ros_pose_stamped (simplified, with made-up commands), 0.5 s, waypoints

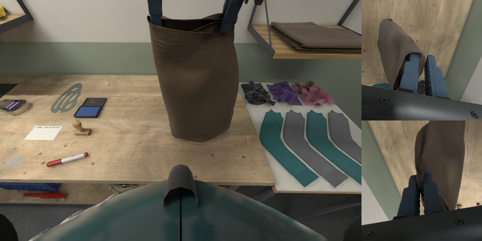R 461 -93 1088, 40 5 -91, -92 1 -40, 7. L 457 48 1099, 40 7 -91, 91 -3 40, 11. Base. Head 0 49. Camera 108 0 1183, 66 0 -75, 0 -100 0
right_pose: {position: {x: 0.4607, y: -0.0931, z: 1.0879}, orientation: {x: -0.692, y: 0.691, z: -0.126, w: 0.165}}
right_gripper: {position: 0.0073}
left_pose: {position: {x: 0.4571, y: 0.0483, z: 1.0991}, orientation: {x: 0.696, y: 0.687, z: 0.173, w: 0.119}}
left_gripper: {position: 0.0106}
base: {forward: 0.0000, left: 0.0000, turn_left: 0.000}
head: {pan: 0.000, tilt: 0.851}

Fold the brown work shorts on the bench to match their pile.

right_pose: {position: {x: 0.4245, y: -0.0909, z: 1.0580}, orientation: {x: -0.697, y: 0.695, z: -0.113, w: 0.138}}
right_gripper: {position: 0.0056}
left_pose: {position: {x: 0.4217, y: 0.0515, z: 1.0643}, orientation: {x: 0.697, y: 0.694, z: 0.144, w: 0.107}}
left_gripper: {position: 0.0055}
head: {pan: 0.002, tilt: 0.851}
